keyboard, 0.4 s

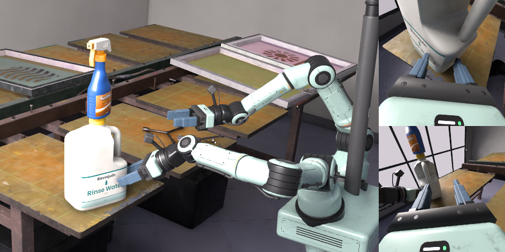R 6 664 1692, -94 3 -34, -34 0 94, 54. L -125 788 1506, -83 53 13, 16 0 99, 61. Camera 868, 3 37 93, 100 -8 0

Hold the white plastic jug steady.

L> a12 w2 x3
